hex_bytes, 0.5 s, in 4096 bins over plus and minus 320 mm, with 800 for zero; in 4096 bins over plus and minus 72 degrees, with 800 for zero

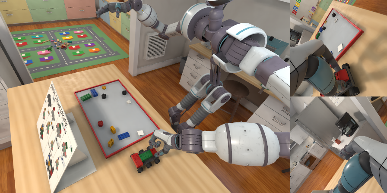R -217 326 1140, -26 25 -93, -95 9 29, 119, tips 21 -14 152, 30 130 154, 6 130 155. L 120 722 393, -32 93 -17, 54 2 -84, 13, tips 22 -35 153, 24 -81 154, 9 -56 79. Base. Camera 783, 7 67 74, 99 -10 0

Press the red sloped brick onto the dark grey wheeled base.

80080080080080080000080080080080080080080080080080F80081C800800800FFF800800800800800800800800800800800800
